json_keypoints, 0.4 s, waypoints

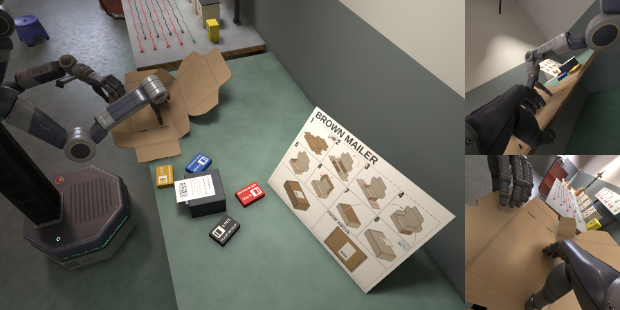R 538 -83 17, 2 2 -100, 13 99 2, 96, tips 15 -12 123, 21 104 125, 4 103 125, -12 105 122, -28 103 103. L 379 13 45, 42 -47 -78, -52 57 -63, 52, tips 16 -11 124, 21 -77 125, 4 -79 125, -12 -76 122, -27 -78 109. Base. Camera 517 -1041 838, 21 61 -77, 94 -33 0
{"right": {"points": [535.7, -85.2, 137.2, 531.1, -140.4, 16.0, 545.6, -25.3, 18.6], "thumb": [14.6, -11.6, 122.8], "index": [20.7, 104.4, 124.7], "middle": [4.2, 103.4, 125.2], "ring": [-12.5, 105.4, 121.7], "little": [-28.2, 103.1, 103.0]}, "left": {"points": [328.5, 68.5, 138.3, 360.6, 33.2, 22.4, 398.3, -8.1, 67.9], "thumb": [16.2, -10.9, 124.0], "index": [21.1, -76.8, 125.2], "middle": [3.8, -79.0, 125.0], "ring": [-12.3, -76.1, 121.8], "little": [-27.4, -78.2, 109.0]}, "base": [0.0, 0.0, 0.000]}

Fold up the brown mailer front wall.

{"right": {"points": [536.3, -82.4, 122.1, 528.3, -141.8, 3.0, 543.8, -26.8, 1.2], "thumb": [16.5, -6.6, 123.6], "index": [21.0, 105.3, 123.9], "middle": [2.8, 104.4, 126.9], "ring": [-12.5, 105.0, 121.7], "little": [-28.2, 103.2, 103.2]}, "left": {"points": [380.1, 44.0, 181.9, 395.3, 30.0, 59.4, 438.9, -8.9, 86.1], "thumb": [14.5, -16.3, 124.3], "index": [20.8, -75.8, 125.5], "middle": [3.8, -75.9, 126.0], "ring": [-12.3, -77.0, 121.8]}, "base": [0.4, -0.2, 0.000]}
